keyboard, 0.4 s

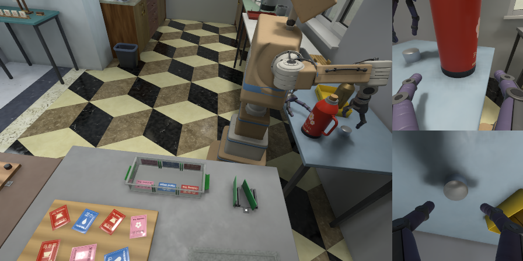R 889 675 802, 29 95 7, -24 0 97, 78, tips 0 -48 146, 0 47 147. L 668 718 908, 35 19 -92, -93 0 -36, 124, tips 0 71 146, 0 -70 147. Base. Camera 1552, 4 71 71, 100 -6 0

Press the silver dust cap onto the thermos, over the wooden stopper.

R> d3 f27 L> a3 r5 w7
